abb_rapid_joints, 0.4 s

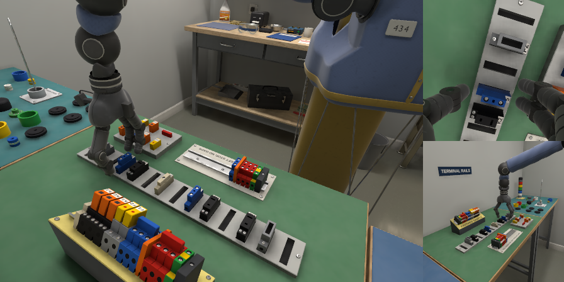R joints -22 110 1 103 -65 13 -64, 574 -729 46, 0 0 -100, -99 10 0, 72, tips 0 -48 176, 15 46 178, -15 46 178. Torso joints 630. Camera 983 -429 418, -81 -15 -56, -21 98 5
MoveAbsJ [-22.2,109.6,1.5,103.0,-64.6,12.5,-63.9], vmax, fine, tool0;
g_MoveTo 71.8;
Set_thumb [0.0,-48.0,176.4];
Set_index [15.2,46.3,178.1];
Set_middle [-15.2,46.2,178.4];
Set_torso [629.9];

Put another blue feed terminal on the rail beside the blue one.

MoveAbsJ [-23.2,109.2,1.6,103.1,-63.7,11.8,-63.8], vmax, fine, tool0;
g_MoveTo 72.1;
Set_thumb [0.0,-48.3,176.4];
Set_index [15.2,46.7,178.1];
Set_middle [-15.2,46.8,178.4];
